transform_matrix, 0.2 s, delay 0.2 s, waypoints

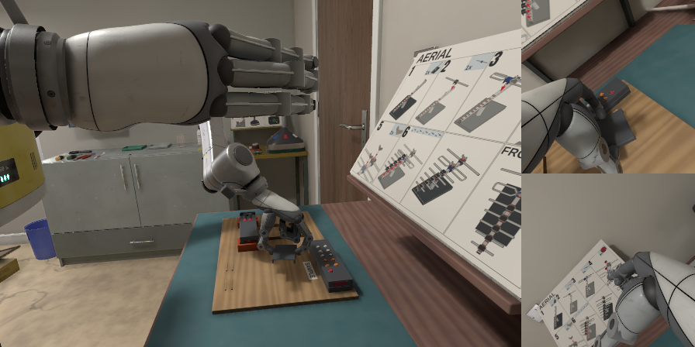R 504 -327 425, 67 73 -14, 74 -68 1, 104, tips 9 -10 133, 25 112 135, 7 113 135, -11 113 131. L 620 -38 61, -3 -8 -100, -93 37 0, 29, tips 15 -20 123, 17 -81 124, 7 -48 68, -11 -46 60. Base. Camera 448 -627 410, 21 95 -25, 97 -23 -6
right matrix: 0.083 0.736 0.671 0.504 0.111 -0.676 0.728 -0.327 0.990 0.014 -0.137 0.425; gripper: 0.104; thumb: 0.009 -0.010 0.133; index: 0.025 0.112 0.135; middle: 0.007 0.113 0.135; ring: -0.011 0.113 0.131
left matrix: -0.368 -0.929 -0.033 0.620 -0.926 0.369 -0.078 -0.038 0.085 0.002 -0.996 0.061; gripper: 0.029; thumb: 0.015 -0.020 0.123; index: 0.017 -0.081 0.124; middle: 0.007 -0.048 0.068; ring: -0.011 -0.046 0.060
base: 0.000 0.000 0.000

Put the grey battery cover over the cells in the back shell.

right matrix: 0.082 0.736 0.672 0.504 0.111 -0.676 0.728 -0.327 0.990 0.015 -0.137 0.425
left matrix: -0.368 -0.929 -0.032 0.616 -0.925 0.369 -0.087 -0.004 0.093 -0.003 -0.996 0.068; gripper: 0.014; thumb: 0.015 -0.027 0.121; index: 0.018 -0.073 0.122; ring: -0.011 -0.045 0.061
base: 0.000 -0.001 0.000
